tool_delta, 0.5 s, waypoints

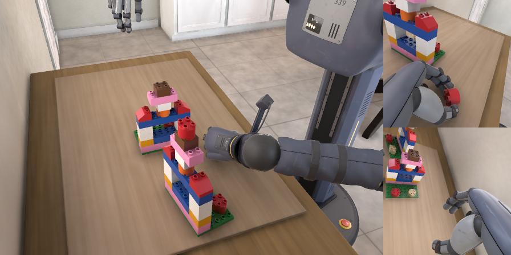R -154 321 864, 0 100 0, -30 0 -95, 60, tips 15 9 124, 24 84 125, 7 84 126, -9 40 66, -21 39 60. L 97 546 648, 27 68 68, 93 0 -36, 29, tips 15 -24 125, 24 -67 126, 6 -67 126, -10 -41 66, -21 -39 60. Base. Camera 576, 1 62 79, 100 -1 0

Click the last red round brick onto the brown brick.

R500500500500500500499t500500500i500500500m500500500r500500500l500500500 L505500495500486500481t504461484i497519493m499519492r500500497l501500497 B500500500
